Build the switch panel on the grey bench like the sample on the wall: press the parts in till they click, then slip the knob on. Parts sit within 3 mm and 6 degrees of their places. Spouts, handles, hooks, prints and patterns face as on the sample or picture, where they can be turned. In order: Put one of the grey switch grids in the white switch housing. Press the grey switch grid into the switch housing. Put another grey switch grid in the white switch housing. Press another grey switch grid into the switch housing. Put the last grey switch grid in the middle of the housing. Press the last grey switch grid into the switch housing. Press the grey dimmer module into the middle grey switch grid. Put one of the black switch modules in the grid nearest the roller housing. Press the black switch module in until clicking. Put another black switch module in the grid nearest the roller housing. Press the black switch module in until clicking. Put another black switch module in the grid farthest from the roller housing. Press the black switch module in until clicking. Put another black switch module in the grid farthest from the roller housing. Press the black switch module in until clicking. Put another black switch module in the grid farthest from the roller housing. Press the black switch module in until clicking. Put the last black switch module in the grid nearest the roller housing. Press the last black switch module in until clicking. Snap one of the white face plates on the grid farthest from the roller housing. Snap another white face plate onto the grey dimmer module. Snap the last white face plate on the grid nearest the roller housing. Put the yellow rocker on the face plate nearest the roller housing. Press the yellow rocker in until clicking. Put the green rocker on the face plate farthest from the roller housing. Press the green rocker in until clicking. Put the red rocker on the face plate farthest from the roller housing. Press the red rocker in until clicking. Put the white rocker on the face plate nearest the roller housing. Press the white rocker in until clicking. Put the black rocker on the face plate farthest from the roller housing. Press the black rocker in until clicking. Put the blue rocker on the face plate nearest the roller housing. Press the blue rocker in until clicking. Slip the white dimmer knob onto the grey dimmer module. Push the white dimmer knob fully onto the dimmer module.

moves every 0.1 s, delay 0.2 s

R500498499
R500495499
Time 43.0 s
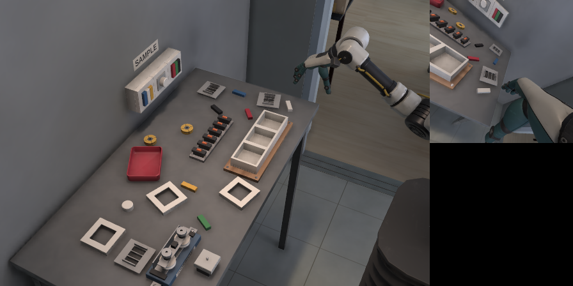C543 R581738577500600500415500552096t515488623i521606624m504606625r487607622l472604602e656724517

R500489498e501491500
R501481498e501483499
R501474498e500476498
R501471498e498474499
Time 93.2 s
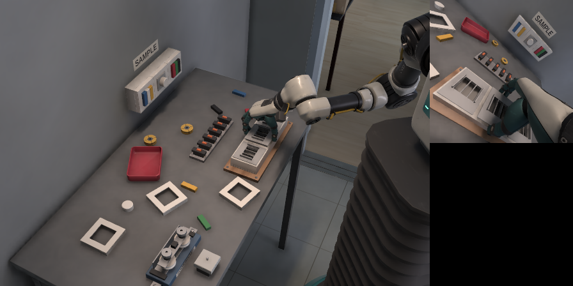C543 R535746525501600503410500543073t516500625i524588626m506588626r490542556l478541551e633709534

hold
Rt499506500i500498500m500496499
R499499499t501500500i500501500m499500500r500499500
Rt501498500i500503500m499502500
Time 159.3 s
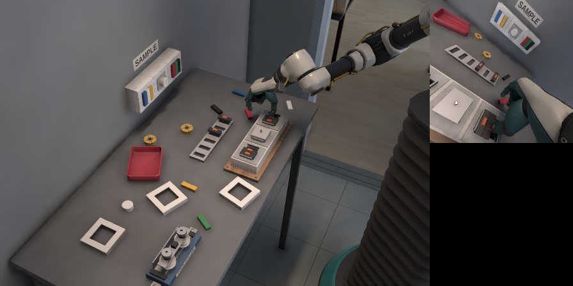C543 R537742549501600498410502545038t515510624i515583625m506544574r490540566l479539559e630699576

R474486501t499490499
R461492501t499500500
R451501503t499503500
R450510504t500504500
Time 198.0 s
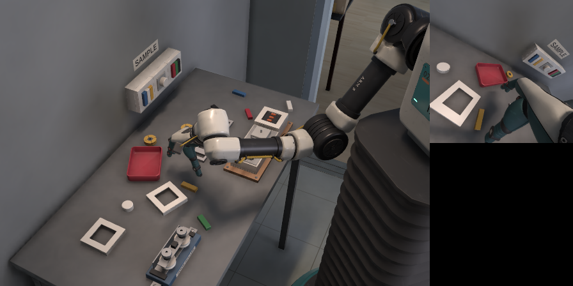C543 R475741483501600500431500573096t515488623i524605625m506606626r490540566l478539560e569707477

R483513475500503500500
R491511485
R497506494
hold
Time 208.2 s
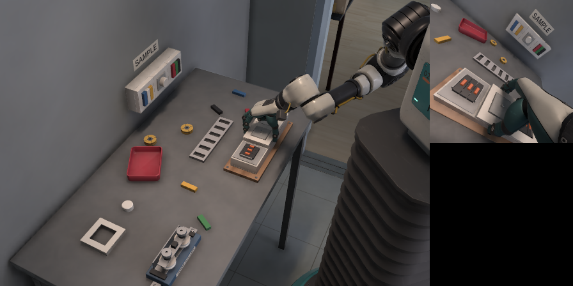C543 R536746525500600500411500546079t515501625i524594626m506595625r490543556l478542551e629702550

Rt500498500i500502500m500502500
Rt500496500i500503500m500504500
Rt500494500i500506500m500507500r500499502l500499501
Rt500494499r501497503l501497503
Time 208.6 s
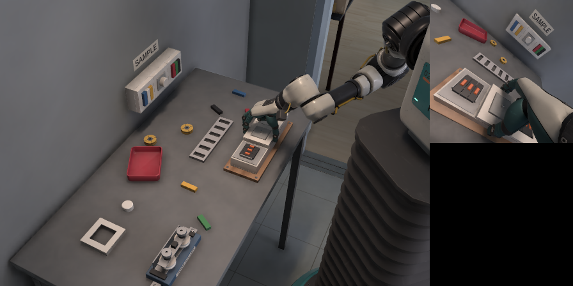C543 R535746525500600500411500546084t515498625i524597626m506597626r490543556l478542551e629702550

R500500498r500498506l500499504
Rr500499504l500499503
Rl500501504
R499494498t500496499i500505499m500503500r500500502l501499504
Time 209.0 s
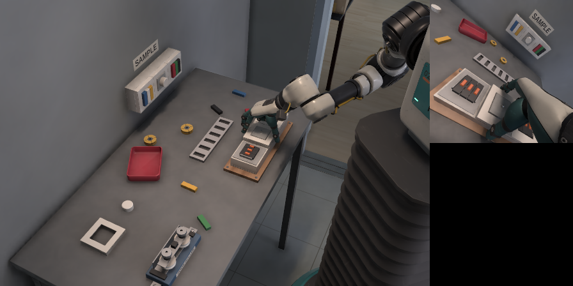C543 R535746525500600500411500546095t515492624i524601626m506603626r490540560l478540554e629702550

R497485497r500500502l501499504
R490477492r500500502
R479473484r500500502
R470478477i500501500r500500502
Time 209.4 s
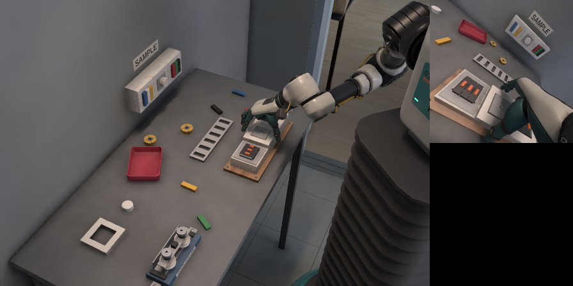C543 R535743524500600500411500546096t515489623i524604625m506605626r490540563l479539559e628701551

R463486471
R460496469
R458503468
R459508469
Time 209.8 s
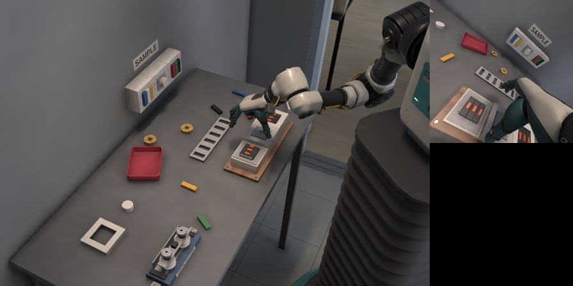C543 R524735517500600500411500546096t515488623i524606624m506606626r490540565l479539560e616714534

R461513470
R464517473
R469521476500499501500
R477521482
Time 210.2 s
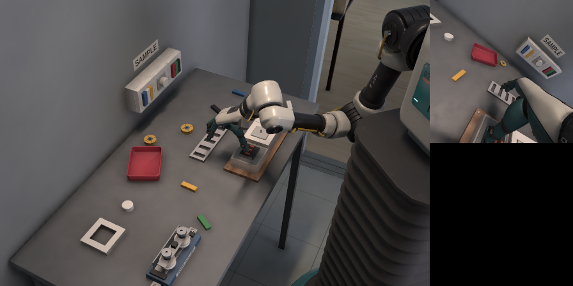C543 R507738504501600500411500546096t515488623i524606624m506606626r490540566l479539560e601721507

R487518490
R495511496
hold
hold
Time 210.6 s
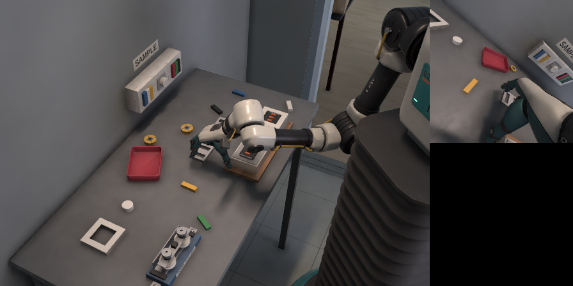C543 R497747497500600500411500545096t515488623i524606624m506606626r490540566l479539560e595720498

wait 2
R501499499
hold
R502499499
R502498500
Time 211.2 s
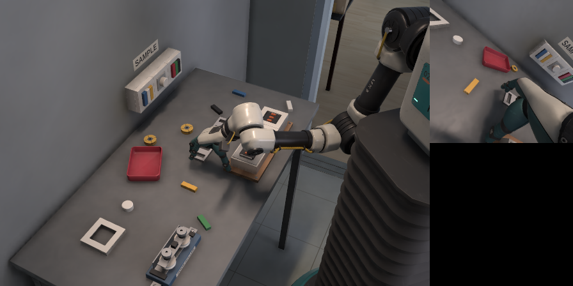C543 R496748497500600500411500545096t515488623i524606624m506606626r490540566l479539560e595721498

R502498500
hold
hold
hold
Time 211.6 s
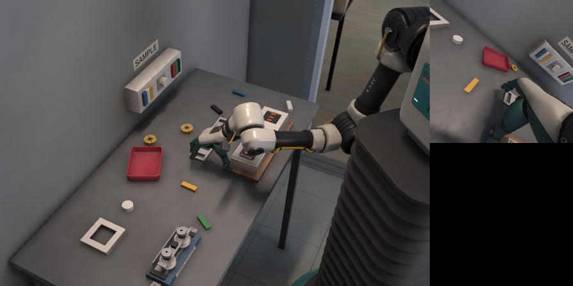C543 R497748497500600500411500545096t515488623i524606624m506606626r490540566l479539560e596721498

B502501500
B509505500
B519511499
B529517498
B536521498
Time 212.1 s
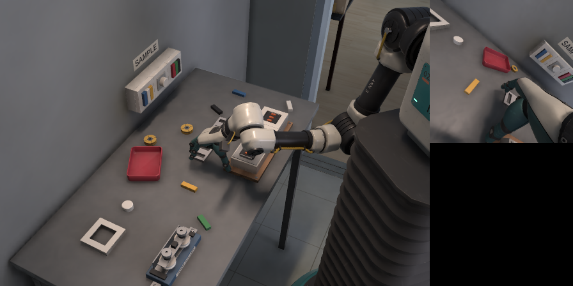C543 R496748496499600500411500545096t515488623i524606624m506606626r490540566l479539560e595721497

B541524499
B544526499
B545526498
B542524498
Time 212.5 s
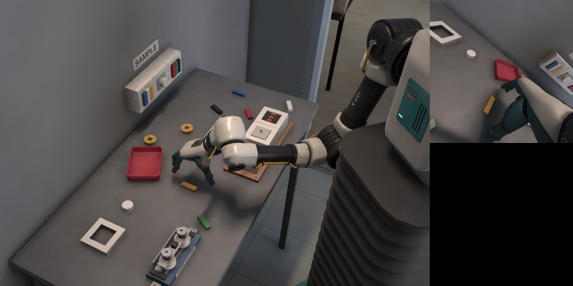C543 R481748479500600500411500546096t515488623i524606624m506606626r490540566l479539560e580721479

B537520498
B529516499
B521512499
B511507499
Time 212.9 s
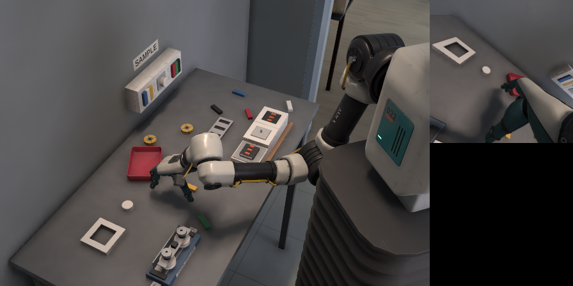C543 R469748467500600500411500546096t515488623i524606624m506606626r490540566l479539560e570721469

hold
hold
hold
hold
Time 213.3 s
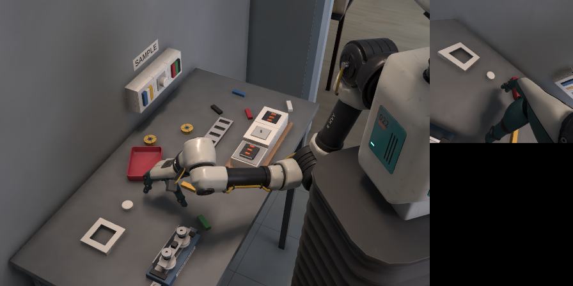C543 R466748464500600500412500547096t515488623i524606624m506606626r490540566l479539560e565721464

hold
hold
hold
hold
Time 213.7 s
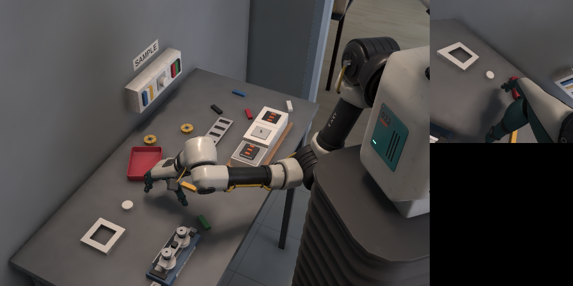C543 R466748464500600500411500547096t515488623i524606624m506606626r490540566l479539560e565721464

hold
R494494495
R485490488
R473490480
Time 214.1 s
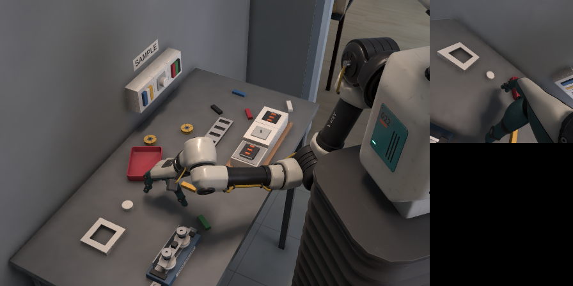C543 R466748464500600500412500547096t515488623i524606624m506606626r490540566l479539560e565721464

R465493474
R459495470
R458497469
R458500470
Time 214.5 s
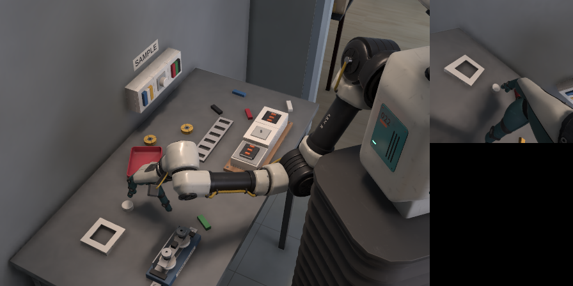C543 R452745454500600500412500547096t515488623i524606624m506606626r490540566l479539560e551716453

R458502470
R461504472500499501500
R466507475
R477509482
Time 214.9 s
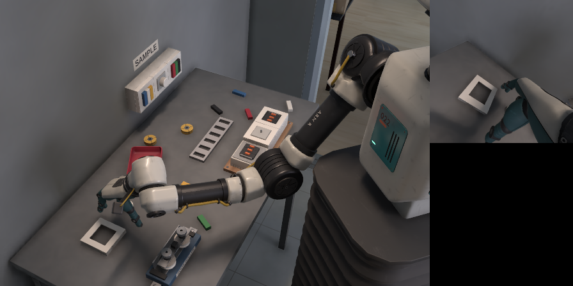C543 R436746443500600500411500546096t515488623i524606624m506606626r490540566l479539560e539708446

R487509489
R496506496
hold
hold
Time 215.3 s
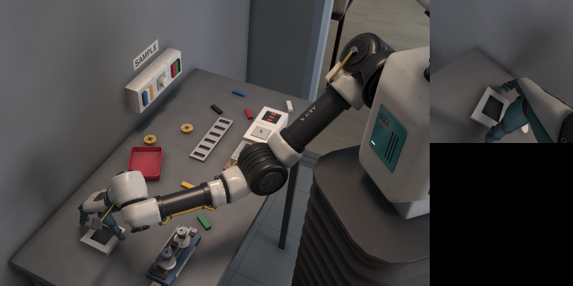C543 R427750437500600500411500546096t515488623i524606624m506606626r490540566l479539560e529698441

hold
hold
R501504499
R501510499
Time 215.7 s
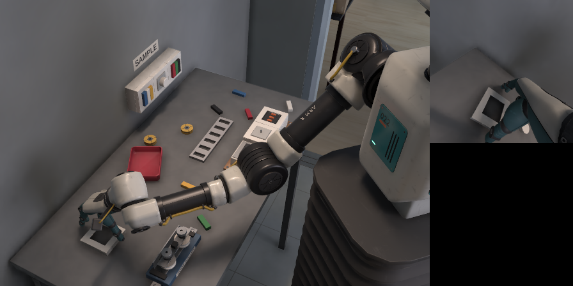C543 R427751437500600500411500546096t515488623i524606624m506606626r490540566l479539560e528698441

R502513500
R502511500
R502506500
hold
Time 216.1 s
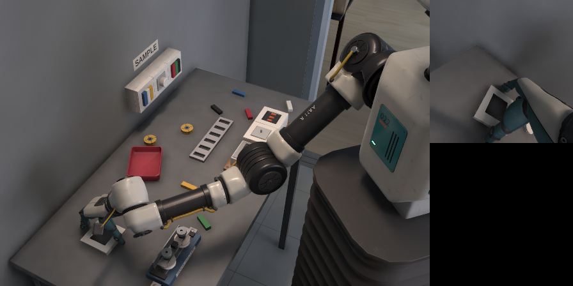C543 R427755437500600500411500546096t515488623i524606624m506606626r490540566l479539560e528698441

hold
R501498499
hold
Rt500511501i500488501m500489499
hold
Rt500514501i500488500m500489500
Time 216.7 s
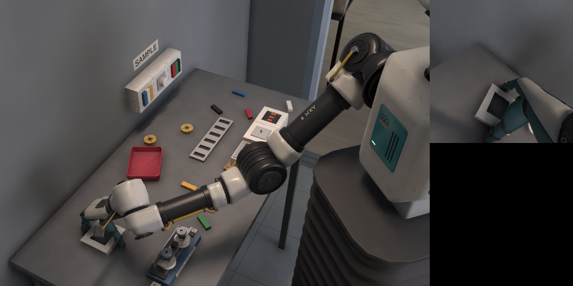C543 R427757437500600500411500546096t515488623i524606624m506606626r490540566l479539560e528698441

Rt500501500i500501500m500499500
Rt501509501i500497501m500497500r500500499l500501499
Rt501518502i499492502m500492500r500500497l501500497
Rt501523501i499489501m500489500l501500497
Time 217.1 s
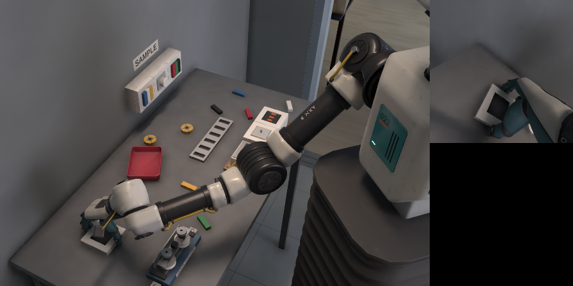C543 R427757437500600500411500546083t515498624i524596625m506596625r490540566l479539560e528698441

Ri499489501r500500497l501500497
Rt500523500i499487501m500487500r500500497l501500497
hold
Rr500500497l500500498
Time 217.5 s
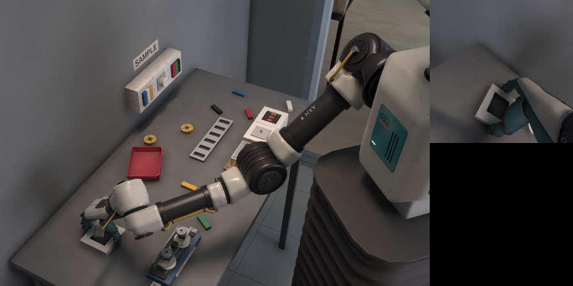C543 R427757437500600500411500546079t515501625i523595626m506595625r490540562l479539556e528698441

Rm500488499l500500498
hold
Rr500501498l500501498
hold
R501497500
Rr500501499l500501499
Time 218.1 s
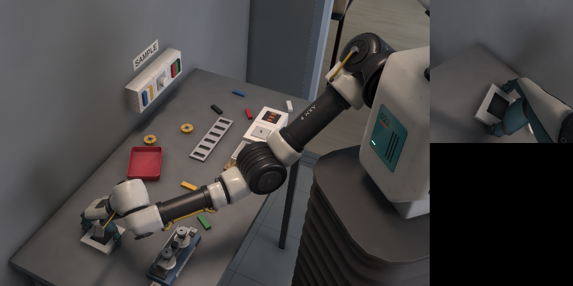C543 R427757437500600500411500546079t515501625i523594626m506595625r490540558l479540552e528698441

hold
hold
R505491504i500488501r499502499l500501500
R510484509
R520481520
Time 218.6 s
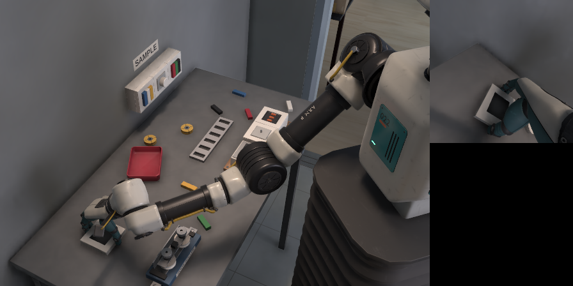C543 R427756437500600500411500546079t515501625i523594626m506595625r490541556l478541551e528698441

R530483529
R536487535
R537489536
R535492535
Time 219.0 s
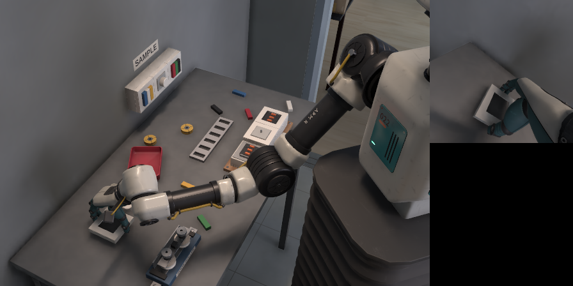C543 R434750444499600500411499546079t515501625i524594626m507594625r490543556l478542551e536706446

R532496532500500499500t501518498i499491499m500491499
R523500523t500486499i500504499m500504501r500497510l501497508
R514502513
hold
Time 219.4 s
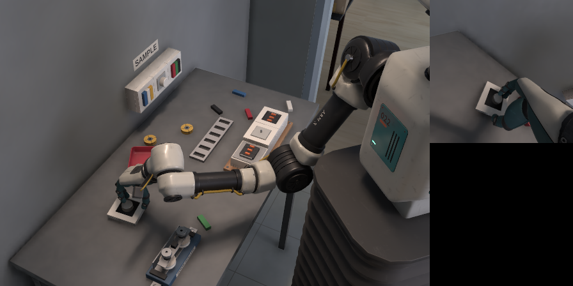C543 R448748459500600500411500546044t516523625i523582627m506582624r490543556l478542551e549715458

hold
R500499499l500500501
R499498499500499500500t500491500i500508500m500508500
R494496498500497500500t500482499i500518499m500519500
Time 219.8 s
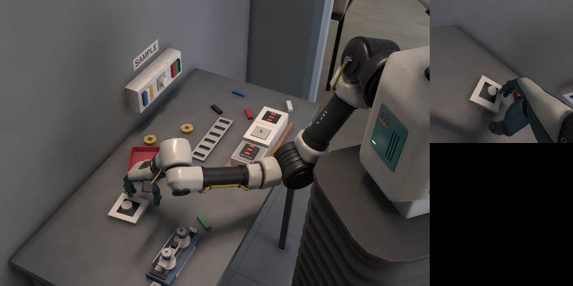C543 R452748462500600500411500546066t515506624i523588626m506588626r490540566l479539559e552716461

R487495496500495500500i500516498
R480499494500493500500t500491498
R477503494500491501500
R482505495500493501500
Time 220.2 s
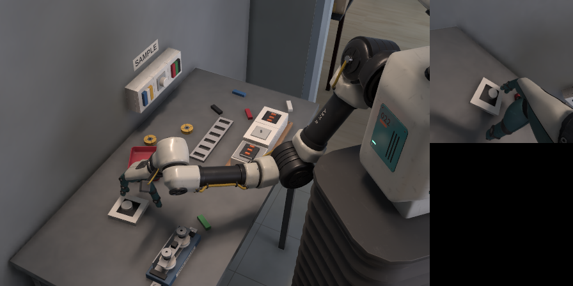C543 R449748462500600500409500542096t515491624i524604625m506604626r490540566l478539560e549715461

R489505497500496500500t500499500
R496502498500498500500
R500499499
hold
